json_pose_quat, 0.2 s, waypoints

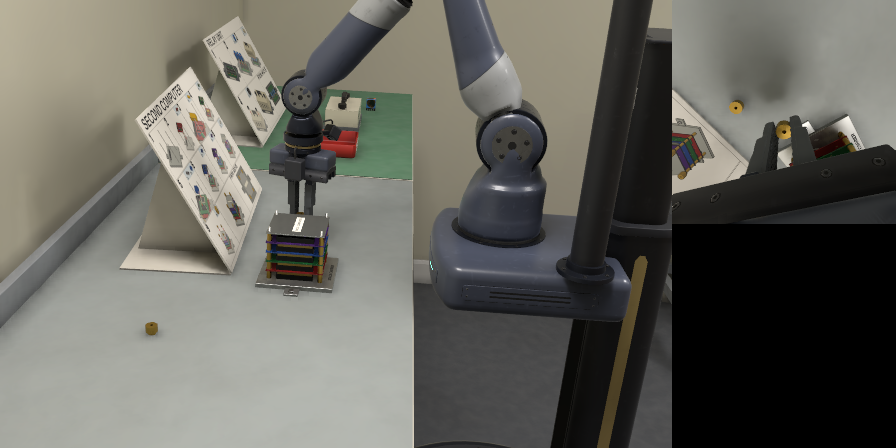R 414 -23 66, 0 0 -100, -96 28 0, 17. Base. Camera 263 1322 605, 6 -92 -38, -100 -8 4
{"arm": {"position": [0.414, -0.023, 0.066], "rotation": [0.001, 0.601, -0.799, 0.000], "gripper": 0.017}, "base": [0.000, 0.000, 0.000]}

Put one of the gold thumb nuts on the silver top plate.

{"arm": {"position": [0.421, -0.005, 0.099], "rotation": [0.001, 0.743, -0.669, 0.000], "gripper": 0.012}}
